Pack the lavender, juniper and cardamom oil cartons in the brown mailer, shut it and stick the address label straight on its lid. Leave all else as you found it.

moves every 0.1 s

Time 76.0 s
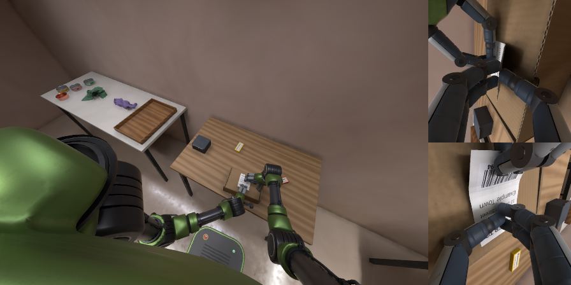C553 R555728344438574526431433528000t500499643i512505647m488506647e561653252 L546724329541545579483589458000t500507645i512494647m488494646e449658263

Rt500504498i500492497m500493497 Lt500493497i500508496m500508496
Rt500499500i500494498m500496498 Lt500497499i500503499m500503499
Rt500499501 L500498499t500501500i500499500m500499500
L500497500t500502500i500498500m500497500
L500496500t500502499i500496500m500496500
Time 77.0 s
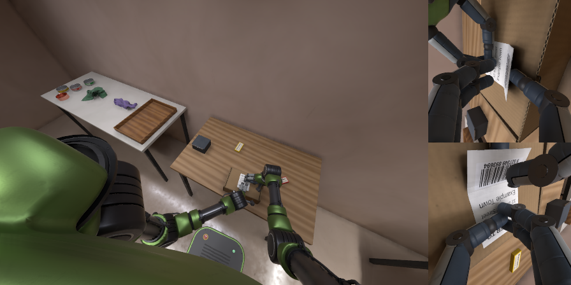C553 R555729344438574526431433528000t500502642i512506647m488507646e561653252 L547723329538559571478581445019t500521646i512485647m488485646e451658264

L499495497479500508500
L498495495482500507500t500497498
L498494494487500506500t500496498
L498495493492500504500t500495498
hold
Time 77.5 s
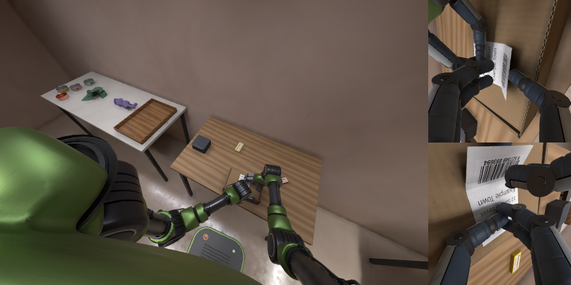C553 R554729343438574526431433528000t500502642i512506648m488507647e561653251 L546722328532574559472567431018t500519645i512484647m488484646e457658266

Lt500495499
hold
Lt500496499
hold
L499498497500502501500t500499500
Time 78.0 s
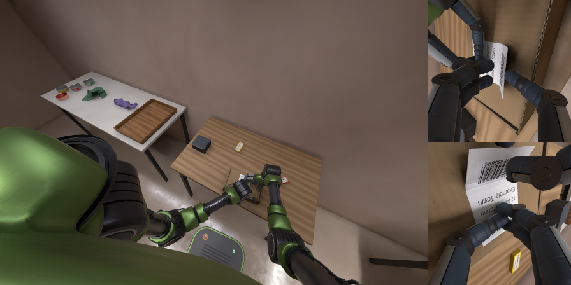C553 R555729344438574526431433528000t500502642i512506648m488507647e562653252 L546722327532575558472566430014t500515645i512484647m488484646e458658267

L499500499502505504500t500501501
L500500499504510507500
L500499498506514510500
L500499497507516511500
L500499497506515511500
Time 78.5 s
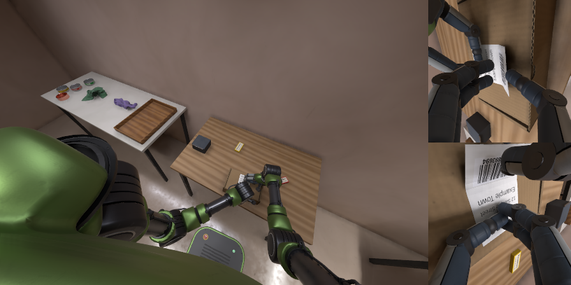C553 R555729344438574526431433528000t500502642i512506648m488507647e562653252 L546722326533575557454566441015t500516646i512484647m488484646e459658267

L500499497505511509500
hold
hold
hold
hold
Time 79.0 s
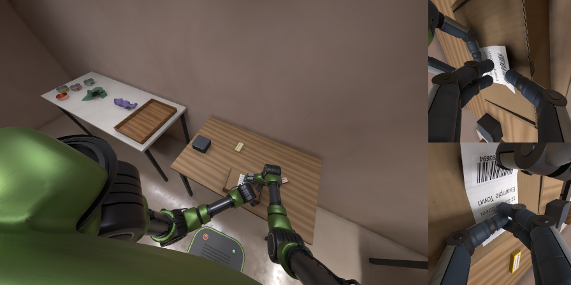C553 R555729344438574526431433528000t500502642i512506648m488507647e562653252 L546721326533575557446565446015t500516646i512484647m488484646e460658268

hold
hold
L499500500
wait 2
L498500496502498497500
L496500492504497493500
L494499486507494489500
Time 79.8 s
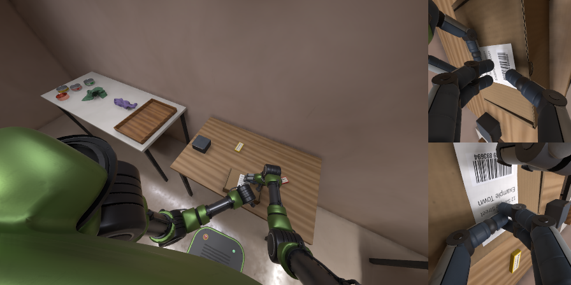C553 R554729344438574526431433528000t500502642i512506648m488507647e561653252 L546722325534573559448567447015t500516646i512484647m488484646e458658267

L491500482509493485500
L488505478511492484500
R499504498 L484512477511492483500
R499500499 L481519477510492484500
R500495501 L480524478509493485500
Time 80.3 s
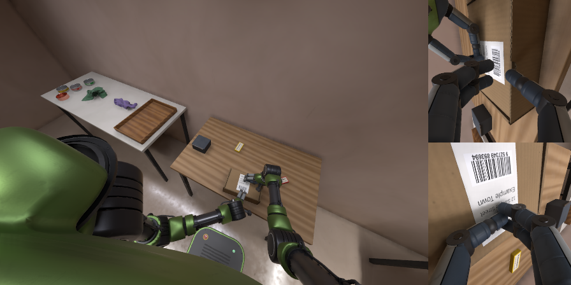C553 R555729344438574526431433528000t500502642i512506648m488507647e562653252 L541724317540556573470583453015t500516646i512484647m488484646e444657262

R502490506499499500500 L484528483507494488500
R504488512t500498501i500496498m500496499 L489532489505496491500
R505493515500499500500 L495533497
R505500514t500501500i500496498m500497499 L500532503
R504508510 L503524508
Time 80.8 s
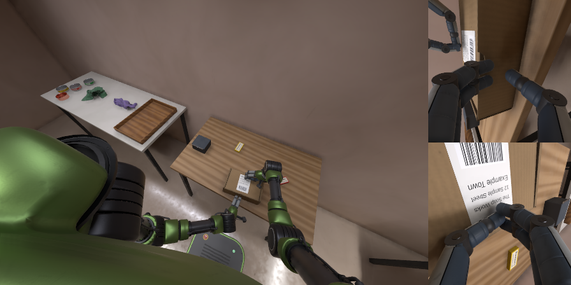C553 R556726348438574525431433527000t500499644i512504647m488505647e563651256 L537736313542546579483589458015t500516646i512484647m488484646e441657262

R502510506t500502499m500496498 L504516510
R499508497 L503507508
R496505489i500495497 L501503504
R492504481t500502499i500493496m500494497
R490504474t500503498i500492496m500493497
